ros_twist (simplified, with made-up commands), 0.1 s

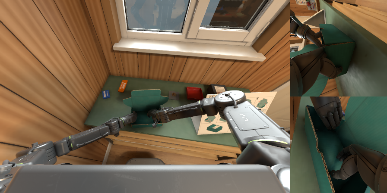R 430 -51 16, -5 -3 -100, 78 62 -6, 39, tips 12 14 104, 17 65 105, 3 65 105, -10 65 102, -23 67 92. L 443 99 34, 73 8 -68, -9 100 3, 5, tips 13 -36 101, 17 -54 105, 3 -54 106, -11 -54 101, -24 -52 92. Base. Head 0 54. Camera 121 0 721, 59 0 -81, 0 -100 0

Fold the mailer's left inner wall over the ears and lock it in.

right_twist: {linear: {x: 0.000, y: 0.000, z: 0.000}, angular: {x: 0.00, y: 0.00, z: 0.00}}
right_gripper: {position: 0.042}
right_thumb: {thumb_x: 0.000, thumb_y: 0.000, thumb_z: 0.000}
right_index: {index_x: 0.000, index_y: 0.000, index_z: 0.000}
right_middle: {middle_x: 0.000, middle_y: 0.000, middle_z: 0.000}
right_ring: {ring_x: 0.000, ring_y: 0.000, ring_z: 0.000}
right_little: {little_x: 0.000, little_y: 0.000, little_z: 0.000}
left_twist: {linear: {x: 0.000, y: 0.000, z: 0.000}, angular: {x: 0.06, y: -0.06, z: 0.10}}
left_gripper: {position: 0.000}
left_thumb: {thumb_x: -0.008, thumb_y: 0.009, thumb_z: 0.010}
left_index: {index_x: 0.002, index_y: 0.012, index_z: -0.005}
left_middle: {middle_x: 0.000, middle_y: 0.000, middle_z: 0.000}
left_ring: {ring_x: 0.000, ring_y: 0.000, ring_z: 0.000}
left_little: {little_x: 0.000, little_y: 0.000, little_z: 0.000}
cmd_vel: {linear: {x: 0.000, y: 0.000}, angular: {z: 0.00}}
head: {pan: 0.00, tilt: 0.00}
